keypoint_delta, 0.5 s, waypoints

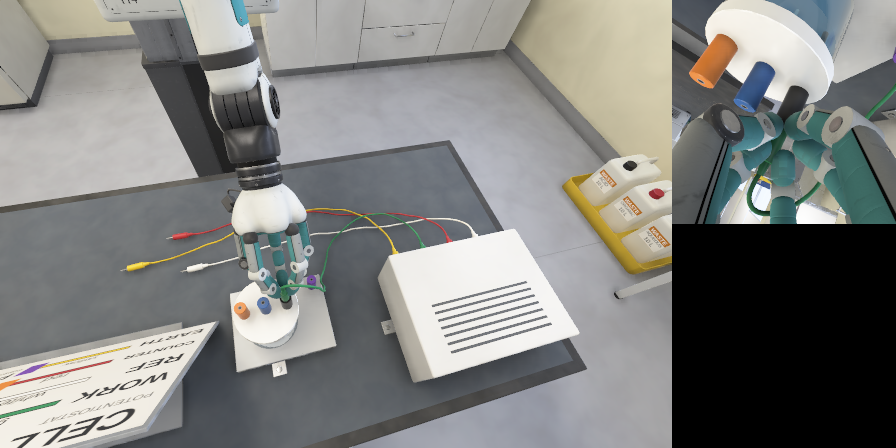R -52 448 160, 18 72 -67, 97 -22 2, 15, tips 0 -15 147, 14 -4 146, 8 12 146, -11 13 147, -16 -5 147. Base. Camera 1444, 6 86 51, 100 -6 0

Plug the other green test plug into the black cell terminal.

R500504502489504502508500502t500493500i507497500m504506500r494484490l508517488 B500500500
